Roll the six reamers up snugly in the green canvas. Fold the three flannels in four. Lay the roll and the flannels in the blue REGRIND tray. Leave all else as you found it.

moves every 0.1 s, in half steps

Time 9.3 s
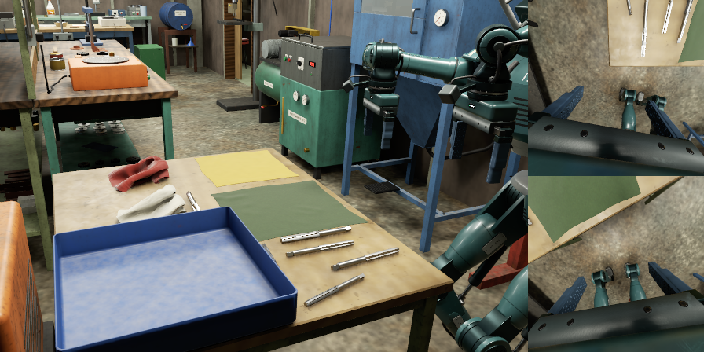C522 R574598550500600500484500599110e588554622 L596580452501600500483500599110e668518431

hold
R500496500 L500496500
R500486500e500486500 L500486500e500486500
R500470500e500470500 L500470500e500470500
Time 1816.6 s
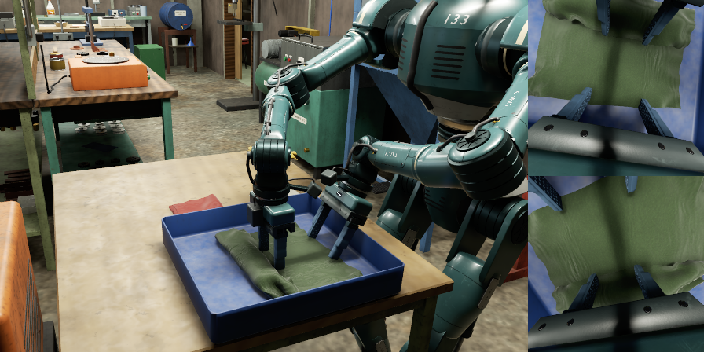C522 R505631456503600501539500408063e515561528 L533632467458589482461500592084e580562410

hold
hold
hold
hold
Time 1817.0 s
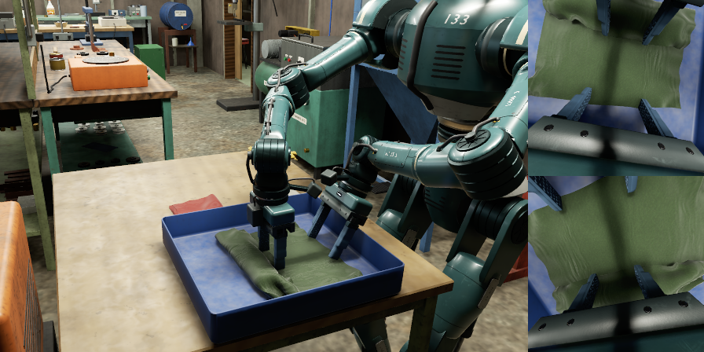C522 R505631456502600501539500408063e515561528 L533632467458589482461500592084e580562410

hold
R497506499
R496506500500500500500
R495506498
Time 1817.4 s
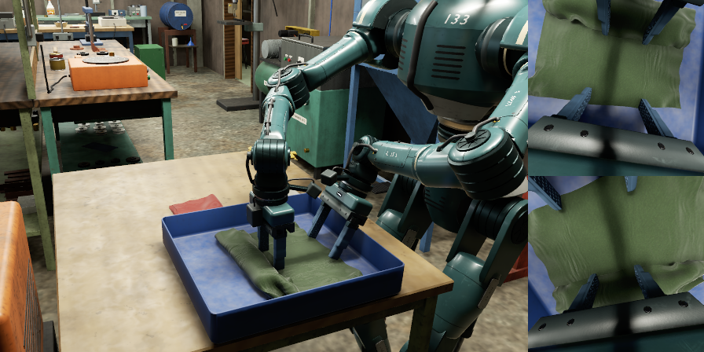C522 R505631456502600501539500408063e515561528 L533632467458589482461500592084e580562410

R493506499
R492504497499500503500
R489506496
R492506497
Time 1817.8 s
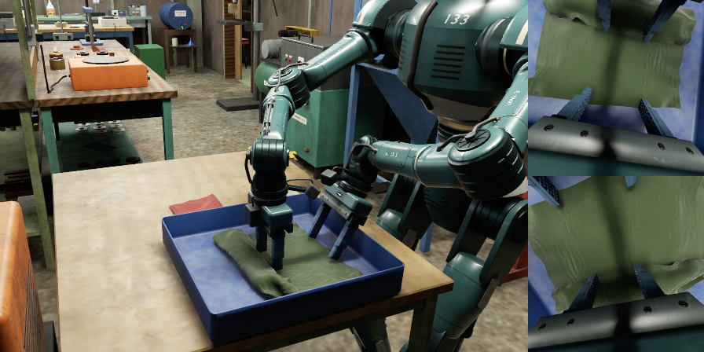C522 R503631456501600501539500408063e515561527 L533632467458589482461500592084e580562410

R490506498
R492506497
R489506496
R489506496499500503500
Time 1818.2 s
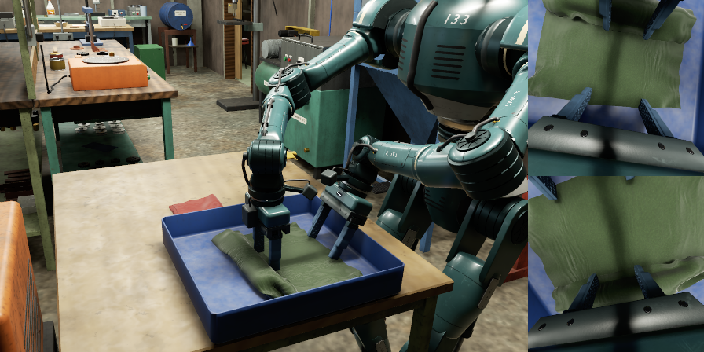C522 R502631455501600501539500408063e515560526 L533632467458589482461500592084e580562410

R492504497
R492502497
R489502496
hold
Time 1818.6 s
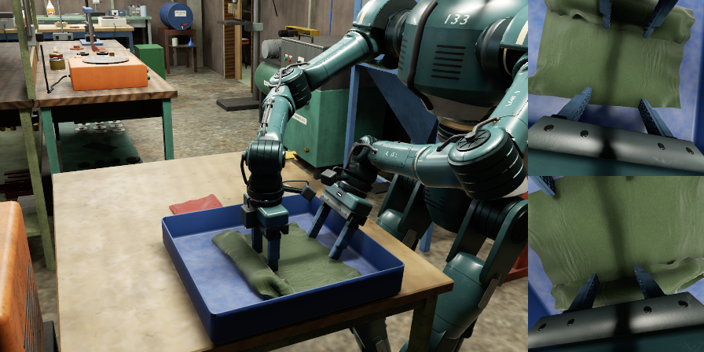C522 R501631455501600501540500408063e516560526 L533632467458589482462500592084e580562410

R490504498499502503500
hold
hold
hold
R493502499
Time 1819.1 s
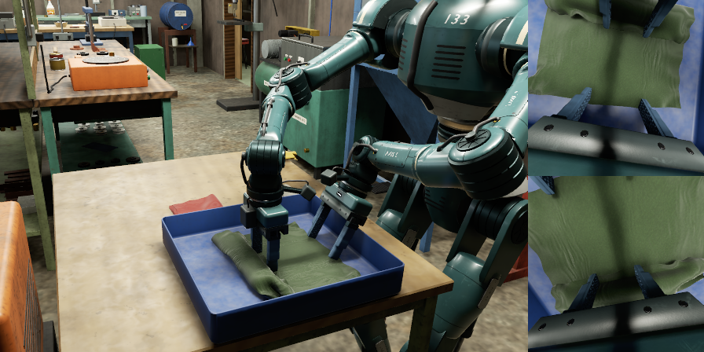C522 R501631455500600500540500408063e516560526 L533632467458589483462500592084e580562410

hold
hold
R496502500
hold
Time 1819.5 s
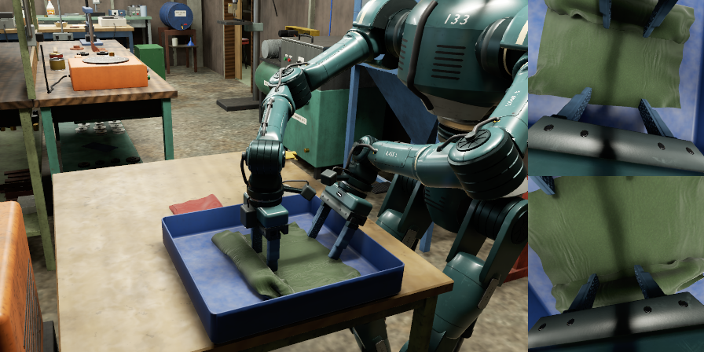C522 R501631455500600500540500408063e515560526 L533632467458589483462500592084e580562410

R496502500
R498500501499504503500
hold
R498500501
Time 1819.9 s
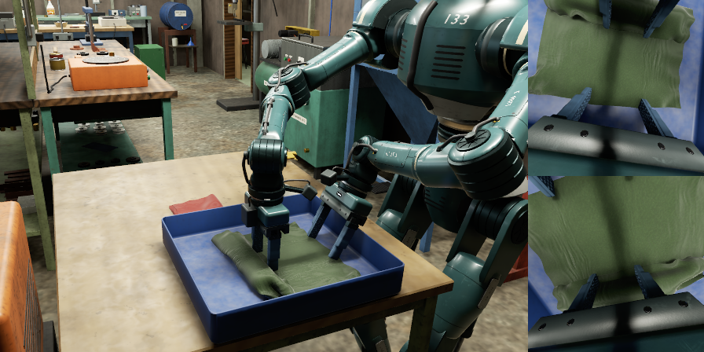C522 R501631455499600500539500408063e515560527 L533632467458589483462500592084e580562410

R501502502
R503502501
R503502501
R503502501
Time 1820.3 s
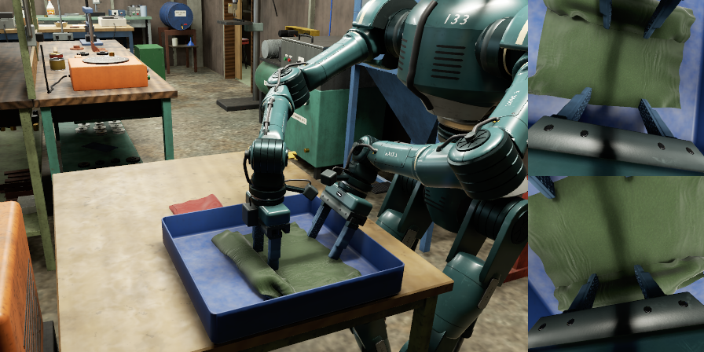C522 R502631455499600500538500408063e515560527 L533632467458589483462500592084e580562410

R505502502
hold
R505500502
hold
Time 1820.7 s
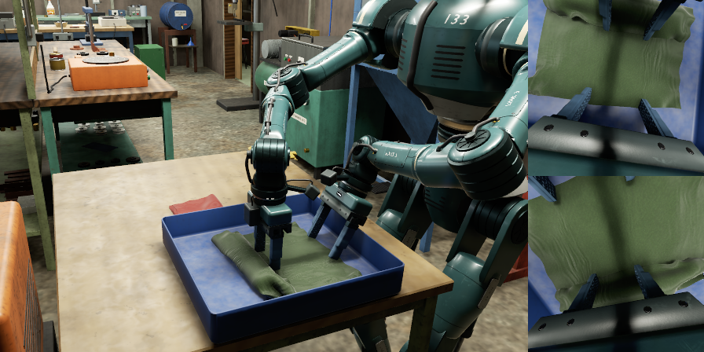C522 R503631456499600500538500408063e514561528 L533632467458589483461500592084e580562410

R503502501
R503502501
hold
hold
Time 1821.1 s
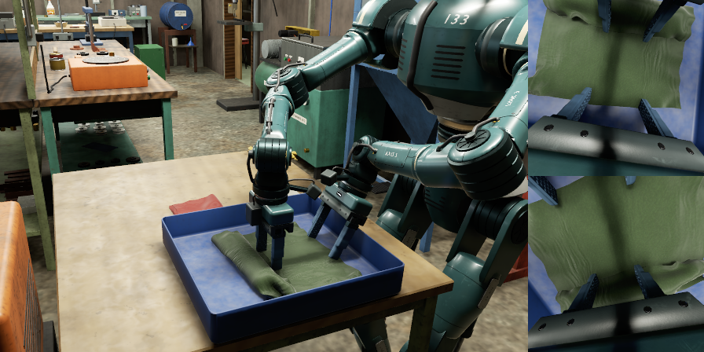C522 R503631456499600500538500408063e514561528 L533632467459589483461500592084e580562410

R500500500
hold
hold
hold
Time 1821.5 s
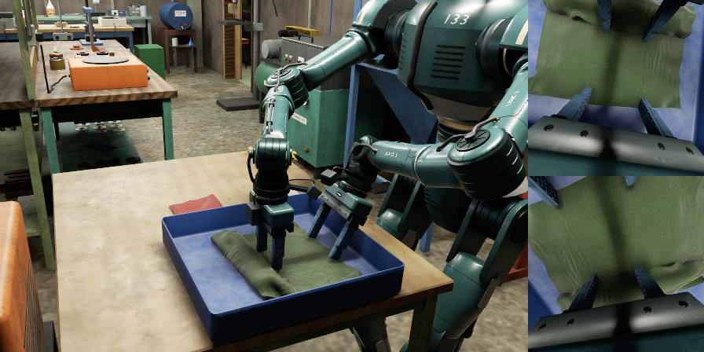C522 R503630456499600500538500408063e514561528 L533632467459589483461500592084e580562410

hold
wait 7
L502504499501500497500
L504508500502500495500
L504504500504500494500
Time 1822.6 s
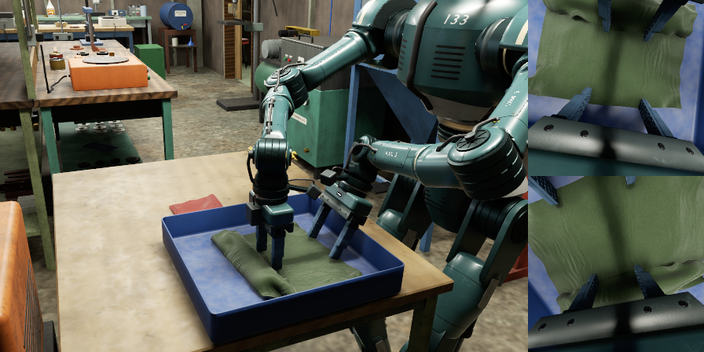C522 R503631456499600500538500408063e514561528 L533632467459590483462500592084e580562410

L504498500
L502494499503498496500
L500492500501498497500
L498494501
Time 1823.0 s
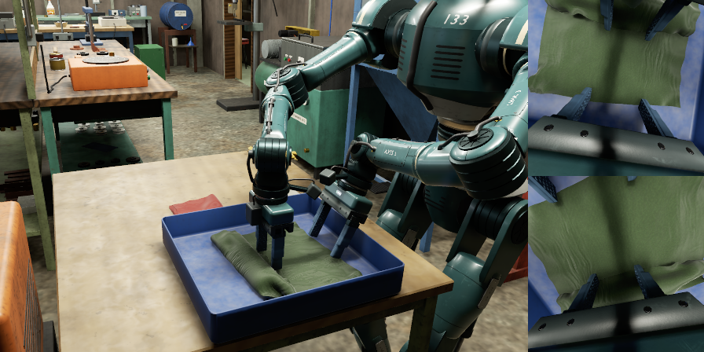C522 R503630456499600500538500408063e514561528 L534631467462591484461500592084e580561409

R500502500
hold
hold
L500500500500500500460
L500500500501500497460
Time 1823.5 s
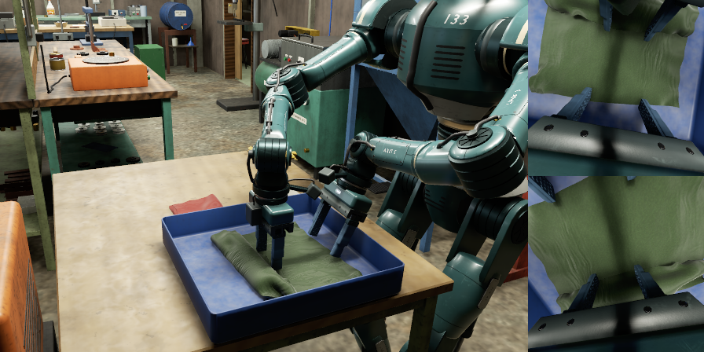C522 R503631456499600500538500408063e514561528 L534630468463591484461500592084e580561409

L499500498504500494460
L496500497504500491467
L496498497505500488500
L496498500504500487500
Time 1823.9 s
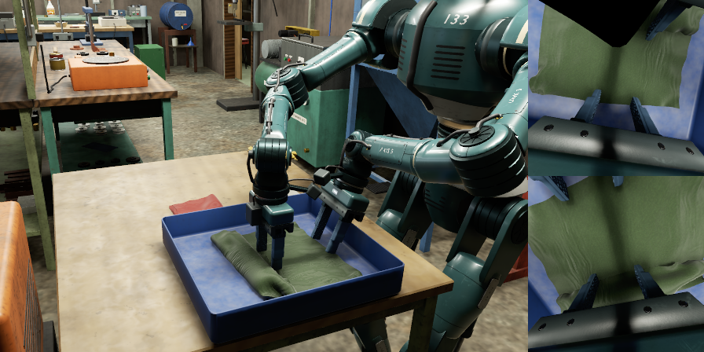C522 R503631456499600500538500408063e514561528 L533630467468594487461500592048e580560409

L496498500504500487500
L496498500504500487500
L497498499506500486500
L497502499505500488500
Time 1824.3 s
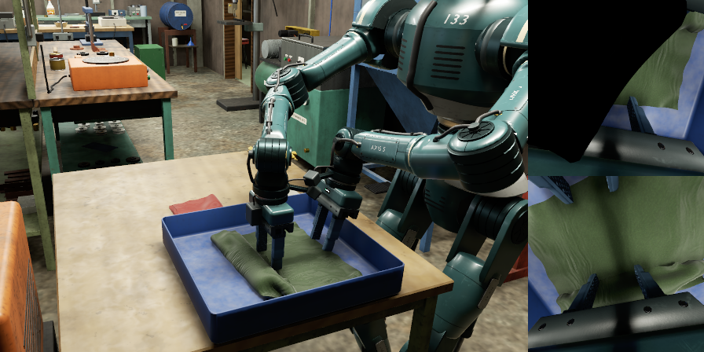C522 R503631456499600500538500408063e514561528 L532630467478597490461500592042e579559409

L497504499503500492500
L499506498502500495500
L500506500
L499508498501500497500
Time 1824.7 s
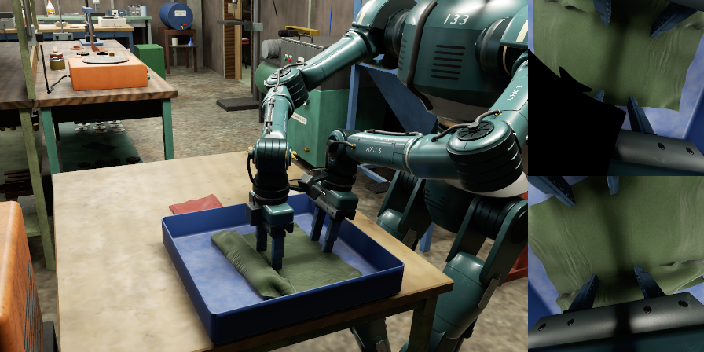C522 R503631456499600500538500408063e514561528 L532630467482598492461500592042e579559409

L500508500
L500506500501500497500e496496502
L500504500
L498502501
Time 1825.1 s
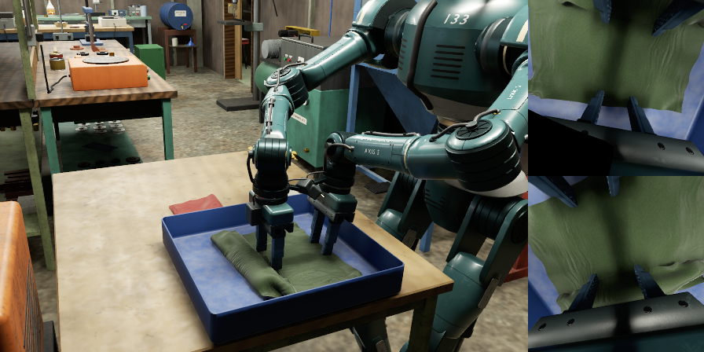C522 R503631456499600500538500408063e514561528 L532632467484598493461500592042e578559410

hold
hold
hold
L500502500
hold
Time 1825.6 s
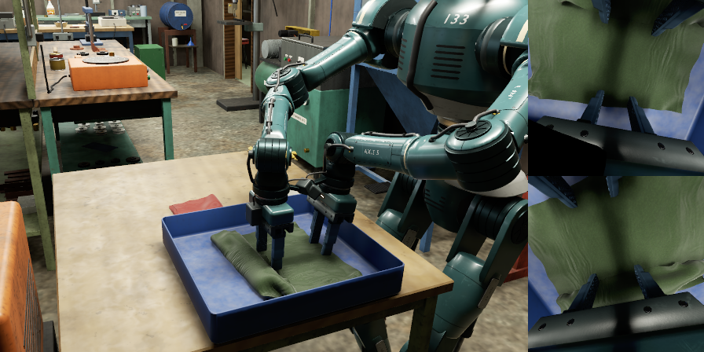C522 R503631456499600500538500408063e514561528 L532632467484598493461500592042e578559410

L500504500
L500504500
L502506499
hold
hold
L500504500502500499497
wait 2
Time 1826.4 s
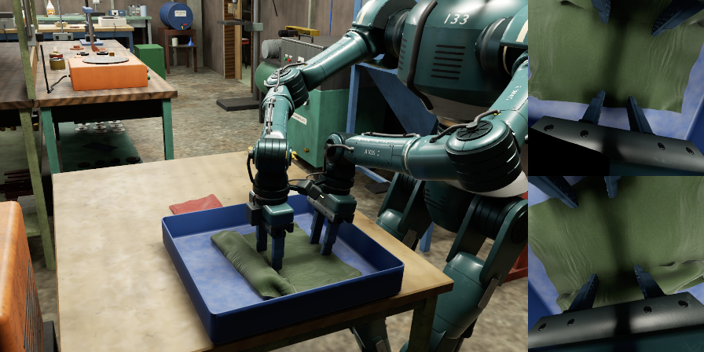C522 R503631456499600500538500408063e514561528 L532632467484598494461499592039e578559410

L502504499500500500497
hold
L502504499500500500497
hold
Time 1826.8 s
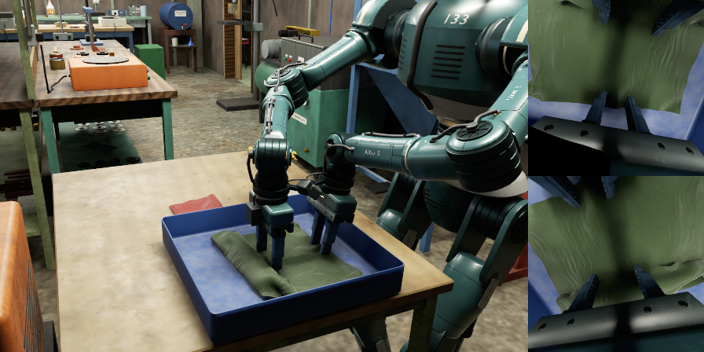C522 R503631456499600500538500408063e514561528 L532632467484598493461500592034e579559410

L500504500499500498497
hold
L500504500500500500497
hold
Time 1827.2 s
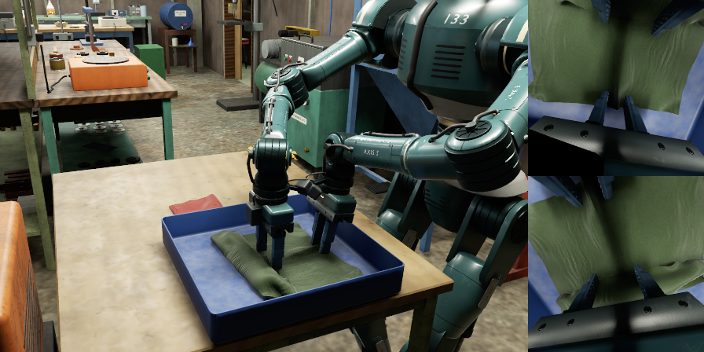C522 R503631456499600500538500408063e514561528 L532632467484598493461500592028e578559410

L502504499500500500497
hold
L502506499500500500497
hold
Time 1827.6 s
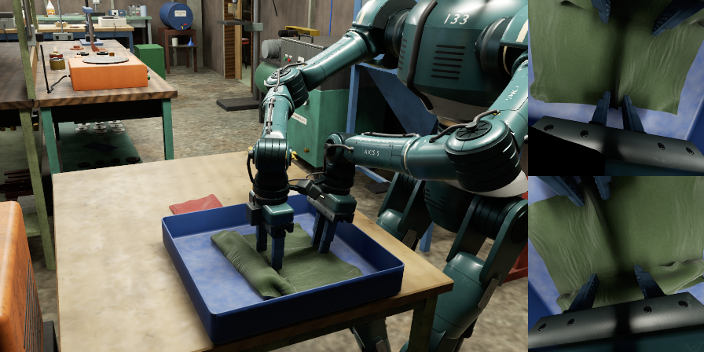C522 R503631456499600500538500408063e514561528 L532632467484598493461500592022e578559410

L502504499500500500497
hold
L502504499499500498497
hold
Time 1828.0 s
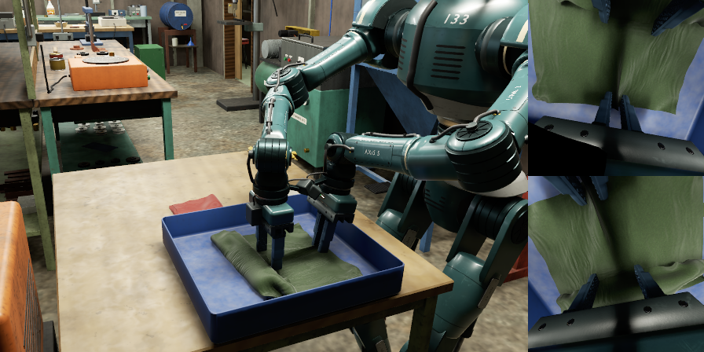C522 R503631456499600500538500408063e514561528 L532632467483598493461500592016e578559410

L500504500500500500497
hold
L502504499502500499497
hold
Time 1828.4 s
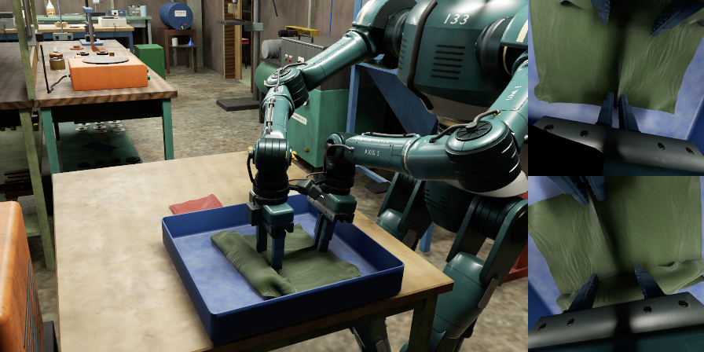C522 R503631456499600500538500408063e514561528 L532632467484598493461500592011e578559410

L502504499500500500497
hold
L502506499499500498497
hold
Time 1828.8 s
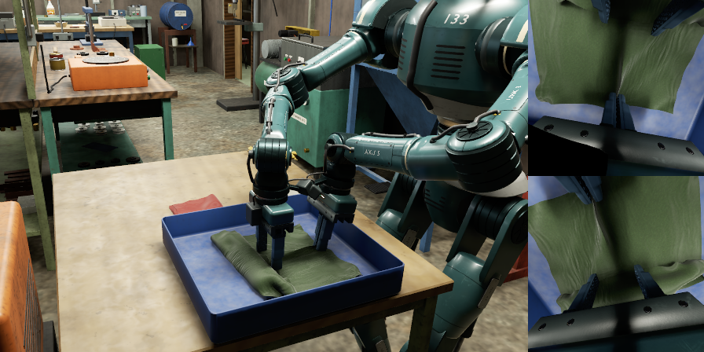C522 R503631456499600500538500408063e514561528 L532632467484598493461500592002e578559410

L502504499
hold
hold
L502504499500500500507
hold
hold
hold
L502506499
hold
L502504499
hold
hold
hold
hold
hold
hold
hold
L502506499
hold
L502504499
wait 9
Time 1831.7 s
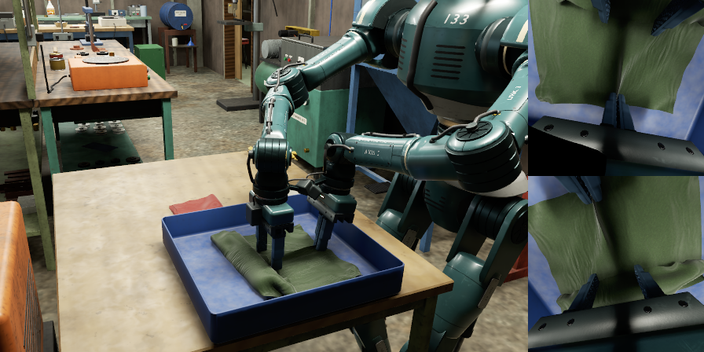C522 R503631456499600500538500408063e514561528 L532632467484598493461500592002e578559410

R500500500501500497500
R500502500502500495500
R499502498504498491500
R499502498505498488500
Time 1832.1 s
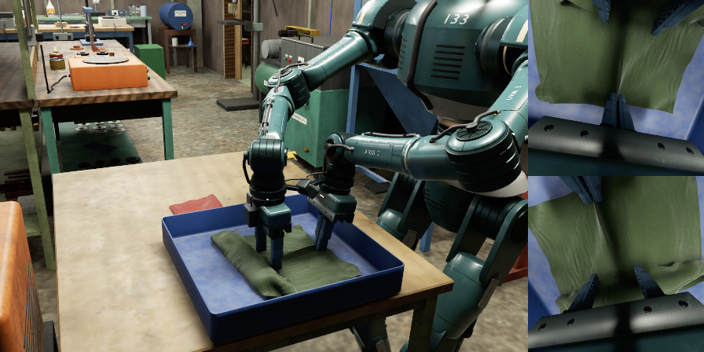C522 R503631456504600502539500408063e515561527 L532632467484598493461500592002e578559410

R499502498505500488500
R500504500505500488500
R500504500504500491500
R500502500504500494500
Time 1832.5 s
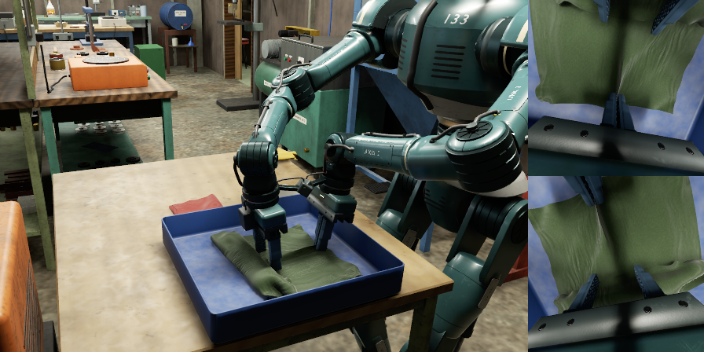C522 R503631456512599505539500408063e517560523 L532632467484598493461500592002e578559410

R500502500
hold
hold
R500504500
hold
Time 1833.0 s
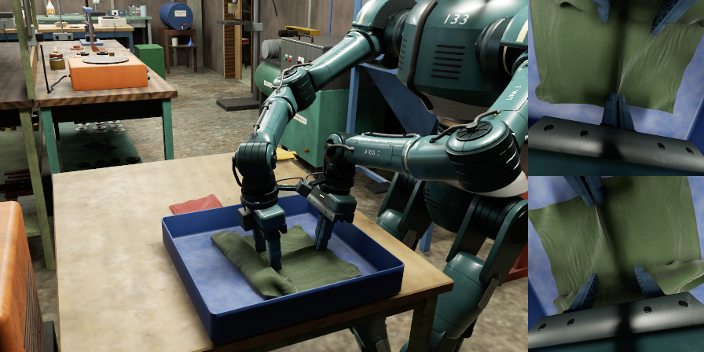C522 R503631456512599505539500408063e518560522 L532632467484598493461500592002e578559410

R500506500
hold
R498506501502500499500
hold
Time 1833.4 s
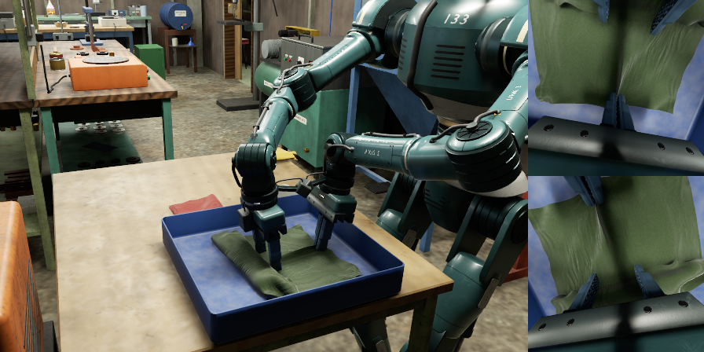C522 R503631456513599505539500408063e518560522 L532632467484598493461500592002e578559410

R500506500
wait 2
L500502500500500500504
hold
L499500498
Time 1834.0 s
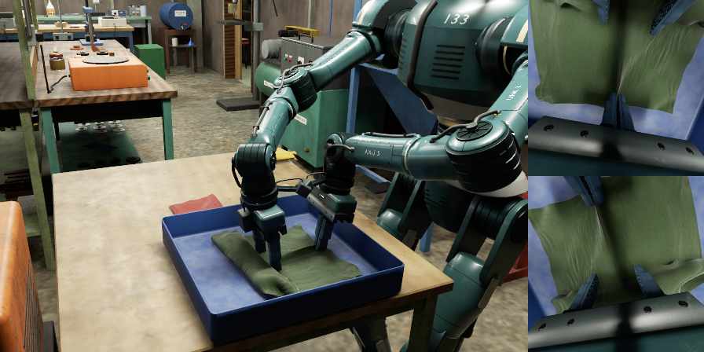C522 R503631456513599506539500408063e518560522 L532632467483598493461500592002e578559410

L499494498499500503500
L499490498498500505500
L499488498
L496486497497500504500
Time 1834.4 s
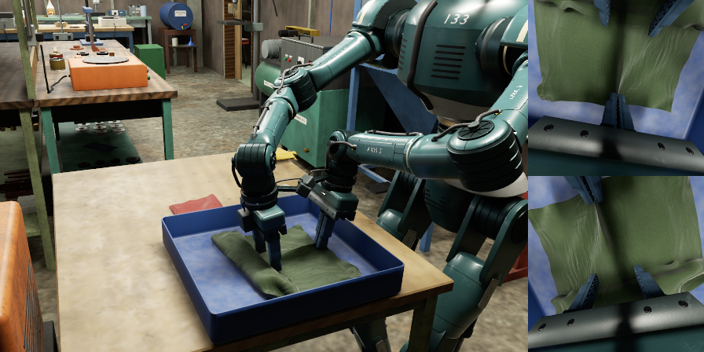C522 R503631456513599506539500408063e518560522 L532630467481598492461500592002e579559409

L496486497498500505500
L496484497498500505500
L495482498496500506500
L492478497496500509500
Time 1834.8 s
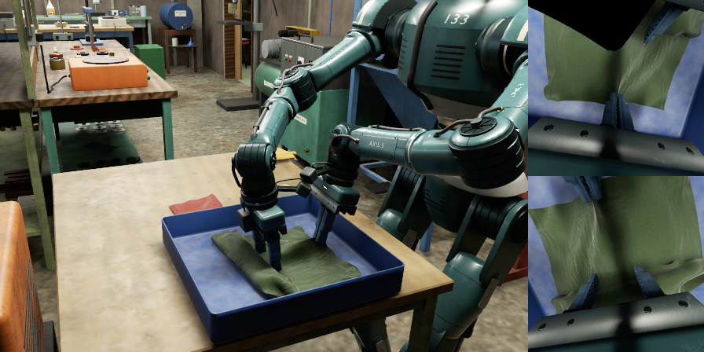C522 R503631455513599506539500408063e518560522 L531627466477597490461500592002e579557409

L492476497496500511500
L491474496496500511500
L491474496496500509500
L489474496496500509500
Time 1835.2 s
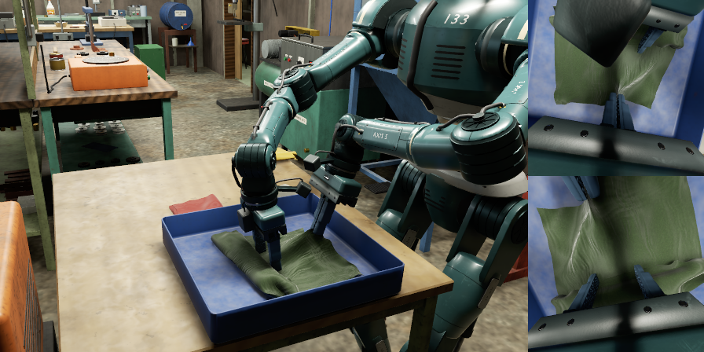C522 R503631455513599506539500408063e518560522 L529621466470595487461500592002e579555408

L487476496495500512500
L487476496495500512500
L486476494496500511500e496484497
L484476495496500511500e496486497
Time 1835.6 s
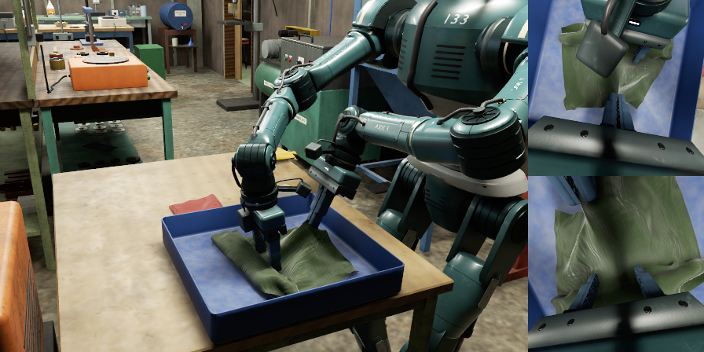C522 R503631455513599506539500408063e518560522 L526616464462591484461500592002e578553407

L483478493496500511500e496486497
L486480494496500511500
L488480495496500509500
L492486497496500506500
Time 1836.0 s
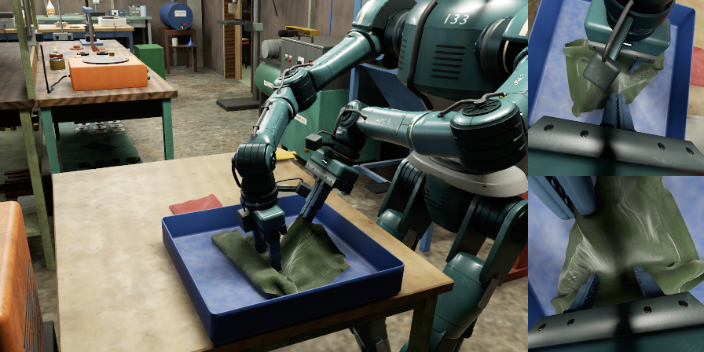C522 R503631455513599506539500408063e518560522 L523613463457588482461500592002e577551407

L495492498
L497496499499500503500
hold
hold
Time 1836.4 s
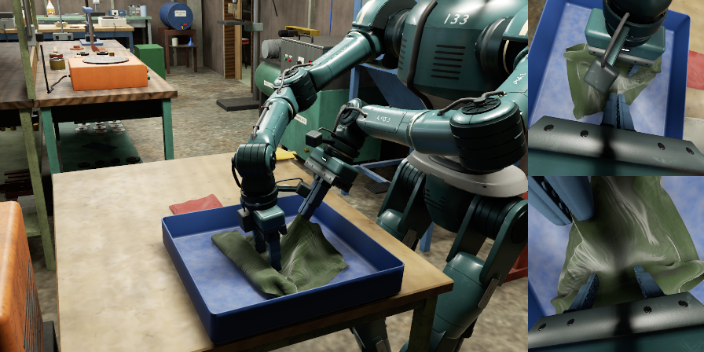C522 R503631455513599506539500408063e518560522 L522611463454587480461500592002e577550407

hold
hold
L503502501
L504504500501500497500
L508508503504500494500
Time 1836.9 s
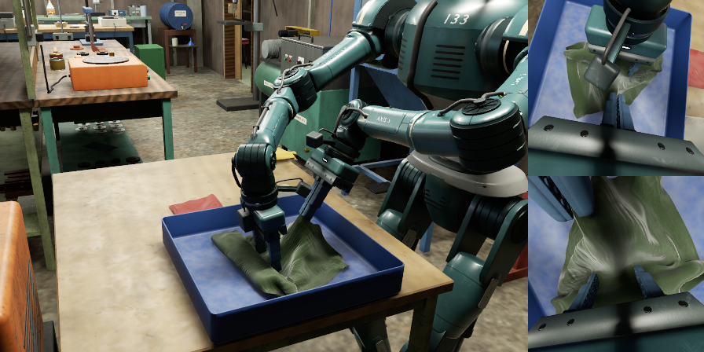C522 R503631455513599506539500408063e518560522 L523611463455587481461500592002e577551407

L511514504504500491500
L514518506505500488500
L514520506506500486500
L514522506506500486500
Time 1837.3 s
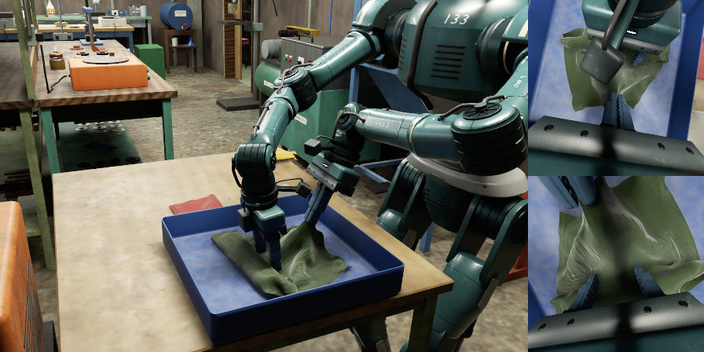C522 R503631455513599506539500408063e518560522 L526615464462591484461500592002e578552407

L514522506504500487500
L512524505504500487500
L512524505505500488500
L511524504505500488500
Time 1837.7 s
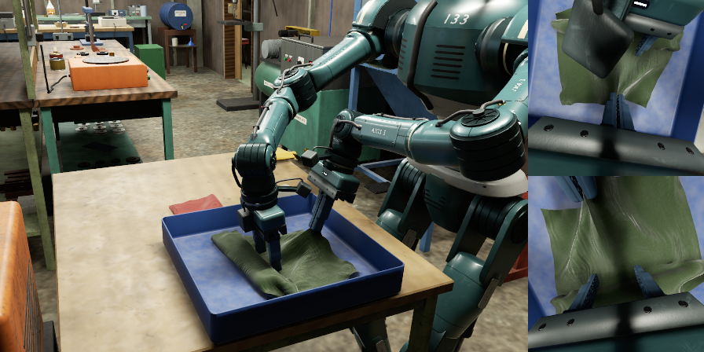C522 R503631455513599506539500408063e518560522 L528620466471595488461500592002e578554408

R499506503500500500500 L510526502505500488500
L509526504505500488500
L509526504504500491500e498506505
L508522503503500492500
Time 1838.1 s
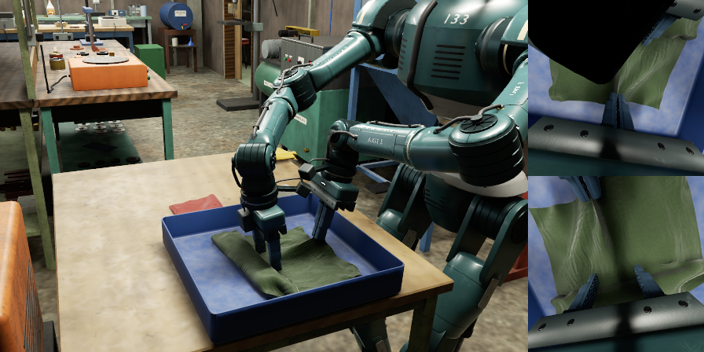C522 R503631456513599505539500408063e518560522 L531626467479597491461500592002e578556408

L505518502504500494500
L505516502502500495500
L503514501
L503514501501500497500
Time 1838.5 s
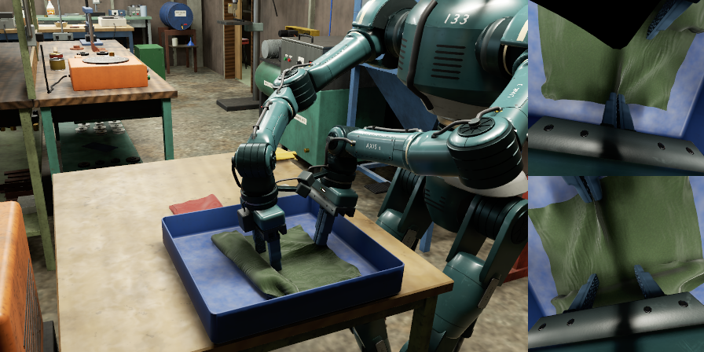C522 R503631456513599505539500408063e518560522 L532629467482598492461500592002e578558409

L503514501501500497500
L502512499501500497500
L500510500
L501506502501500497500
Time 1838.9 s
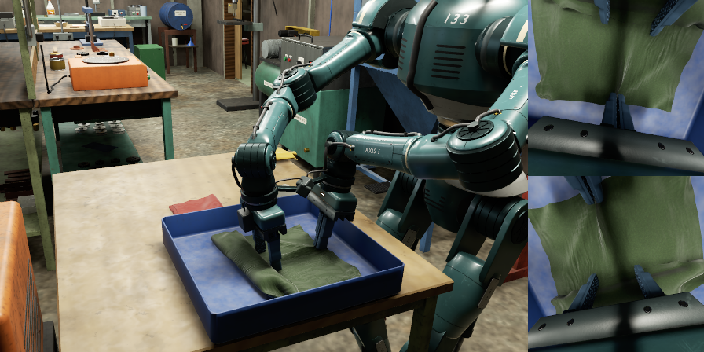C522 R503631456513599505539500408063e518560522 L532631467483598493461500592002e579559409

L501506502
L500504500
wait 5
L500504500
hold
hold
hold
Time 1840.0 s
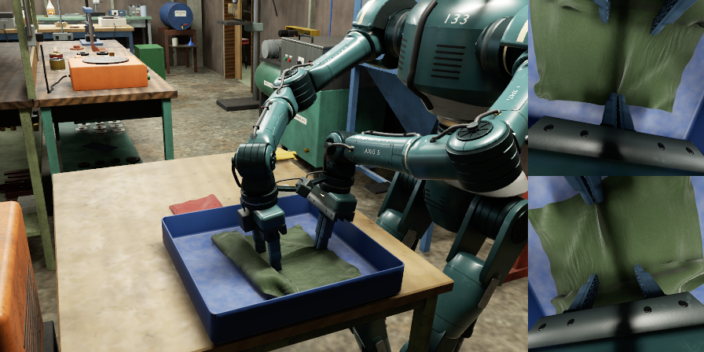C522 R503631456513599505539500408063e518560522 L532631467484598493461500592002e579559410

L500502500500500500540
L500502500500500500540
L500502500500500500537
hold
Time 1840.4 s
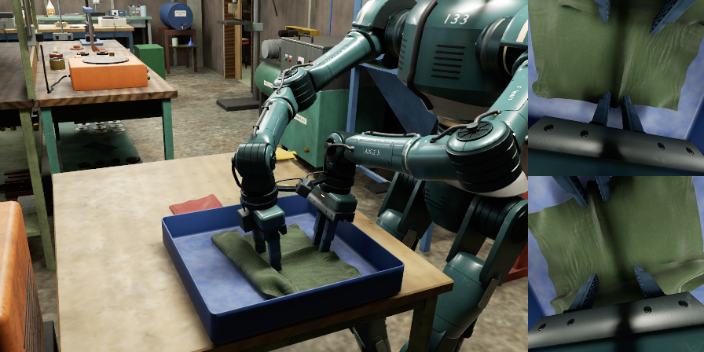C522 R503631456513599505539500408063e518560522 L532632467484598493461500592021e579559410

hold
hold
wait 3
L499502498
L499504498
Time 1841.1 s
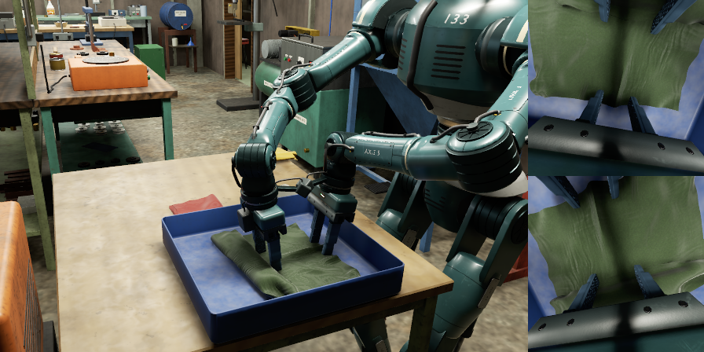C522 R503631456513599505539500408063e518560522 L532632467484598493461500592044e579559410

L500504500
L500504500
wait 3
R500504500500500500490
R501502502500500500490 L500500500
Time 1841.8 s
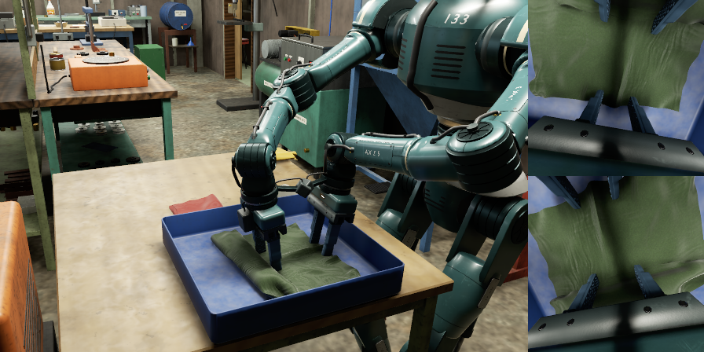C522 R503631456513599505539500408063e518560522 L532632467484598493461500592044e579559410

R501496502501500502490 L500494500
R502490504501500502490 L500488500
R504486503499500503490 L499484498
R504484503 L499482498500502500500
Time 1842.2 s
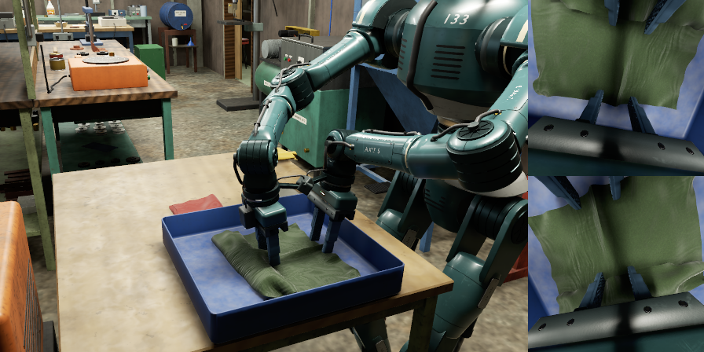C522 R504630456512599505539500408041e517560524 L532630467484598493461500592044e579559409

R504484504499502503500 L499480498500504500500
R505484506500508504500 L500482496499506498500
R508486512500516504500 L504486489498516496500
R509486518502526504500 L507488483498526496500
